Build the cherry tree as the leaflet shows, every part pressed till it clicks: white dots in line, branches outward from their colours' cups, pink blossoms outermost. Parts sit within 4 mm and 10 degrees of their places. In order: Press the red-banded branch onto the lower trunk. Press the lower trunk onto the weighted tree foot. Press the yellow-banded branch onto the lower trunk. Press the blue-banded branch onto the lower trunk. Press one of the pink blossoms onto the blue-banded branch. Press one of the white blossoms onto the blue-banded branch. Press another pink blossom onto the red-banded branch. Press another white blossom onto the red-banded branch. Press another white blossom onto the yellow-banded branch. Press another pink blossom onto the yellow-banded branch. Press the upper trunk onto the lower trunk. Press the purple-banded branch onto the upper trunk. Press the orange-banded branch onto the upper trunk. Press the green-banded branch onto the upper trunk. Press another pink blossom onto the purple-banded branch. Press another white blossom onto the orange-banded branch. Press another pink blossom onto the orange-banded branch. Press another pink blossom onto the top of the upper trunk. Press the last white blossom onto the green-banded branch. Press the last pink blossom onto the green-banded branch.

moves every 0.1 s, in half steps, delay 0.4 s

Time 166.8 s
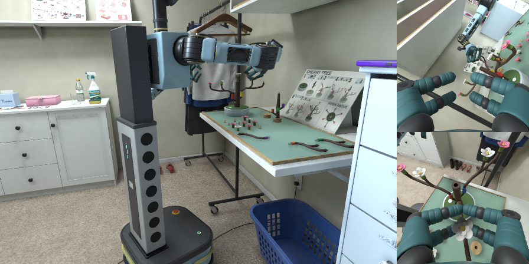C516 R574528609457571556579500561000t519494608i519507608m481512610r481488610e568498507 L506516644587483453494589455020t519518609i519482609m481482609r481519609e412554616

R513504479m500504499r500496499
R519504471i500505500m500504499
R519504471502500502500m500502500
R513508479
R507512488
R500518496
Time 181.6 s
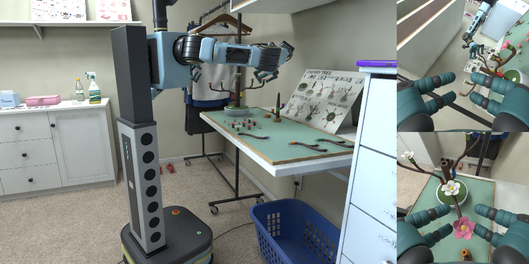C516 R588531597465570562587500550034t519475610i519525610m481524609r481475609e568500497 L506516644587483453494589455020t519518609i519482609m481482609r481519609e412554616

R501480476522522499500e487498435
R499496476528528499500
R497506476532532499500
R497510476532532499500
R495514478532532499500
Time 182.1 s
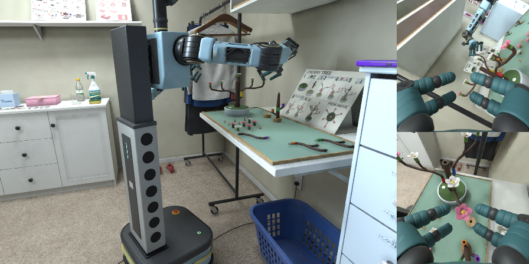C516 R591526591468568566589497546035t519475610i519525610m481525610r481475609e567499489 L506516644587483453494589455020t519518609i519482609m481482609r481519609e412554616

R493518478530532499500
R493520478528534499500
R491522478528534499500
R491524480528534497500
R491526480526536497500
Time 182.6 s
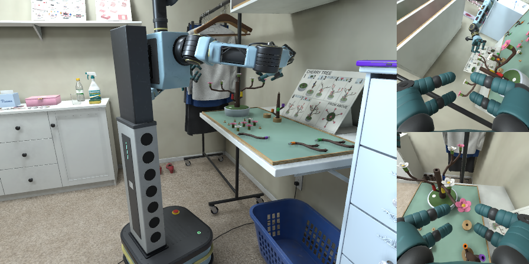C516 R591528586489549587597488519035t519475610i519525610m481525610r481475609e560501471 L507516644587483453494589455020t519518609i519482609m481482609r481519609e412554616

R491528482524538497500
R491528482524538497500
R493528480522538497500
R495530480520540497500
R497532478520540499500
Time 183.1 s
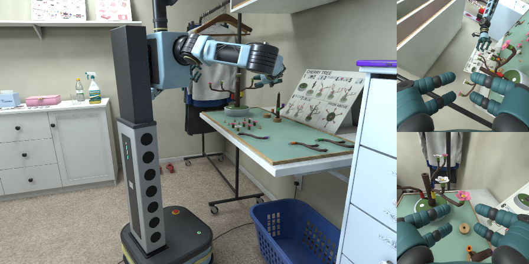C516 R590533582514531594598486490035t519475610i519525610m481525610r481475609e553500461 L507516644587483453494589455020t519518609i519482609m481482609r481519609e412554616

R501534478518540499500
R505534476518540499500
R511534474518542497500
R513534475518542499500
R517534473516544499500
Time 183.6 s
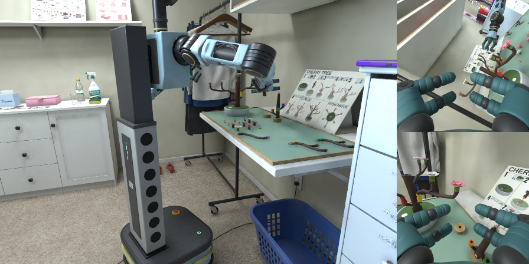C516 R591540577542516589591488460035t519475610i519525610m481525610r481475609e551503459 L506516644587483453494589455020t519518609i519482609m481482609r481519609e412554616

R519534473516542499500
R519534473514540499500
R519532477512538499500
R517524481510532500500
R511518484508524500500
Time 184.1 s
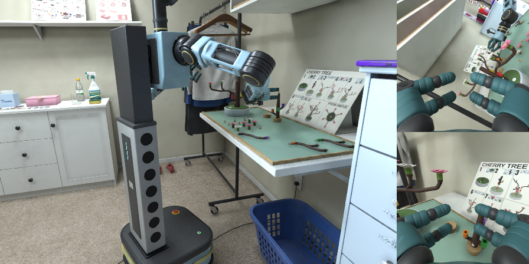C516 R594546572565506576576494435035t519475610i519525610m481525610r481475609e551511462 L507516644587483453494589455020t519518609i519482609m481482609r481519609e412554616

R506510490
R502504496502506500500
hold
hold
hold
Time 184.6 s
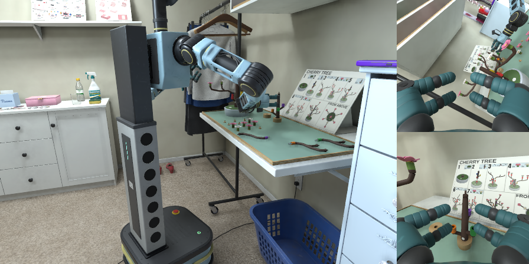C516 R598552567581501559559499419035t519475610i519525610m481525610r481475609e550519466 L507516644587483453494589455020t519518609i519482609m481482609r481519609e412554616

hold
R512498509
R527498519
R541498530502500500500
R547496532
R541496528
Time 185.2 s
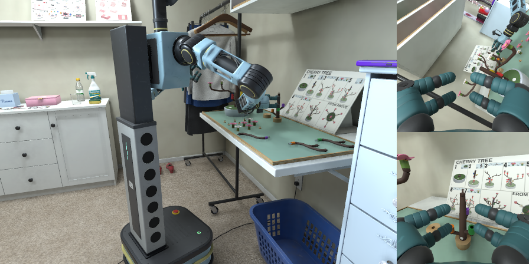C516 R599552567582500557557500418035t519475610i519525610m481525610r481475609e551519467 L506516644587483453494589455020t519518609i519482609m481482609r481519609e412554616

R529498521
R516498511
R506498504
hold
hold
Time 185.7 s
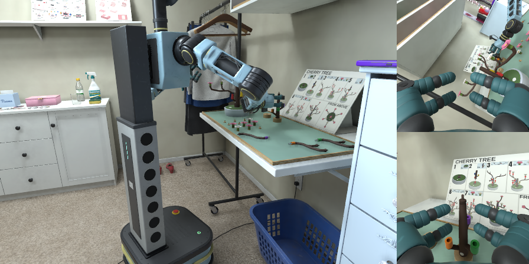C516 R608552573582500557557501418035t519475610i519525610m481525610r481475609e552522472 L507516644587483453494589455020t519518609i519482609m481482609r481519609e412554616

hold
Rt500504499i500496499m500496499r500505499
hold
Rt500505500i500496500m500496500r500505500
Rt500505500i500495500m500495500r500505500
Rt500505500i500495500m500495500r500505500
R500500500t500505500i500495500m500495500r500505500
